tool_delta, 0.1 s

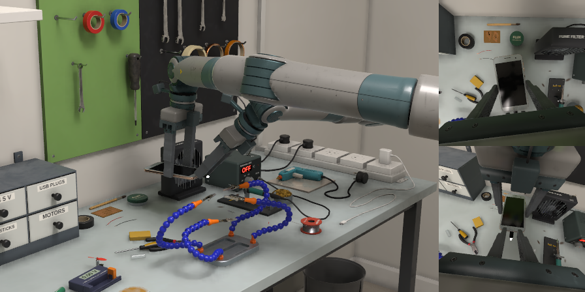R -34 543 1771, -58 74 34, 51 1 86, 30. L -103 549 1811, -8 100 4, 50 0 87, 77. Camera 689, 0 26 97, 100 -1 0

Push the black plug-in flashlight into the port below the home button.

R489502484 L500500499500500500490
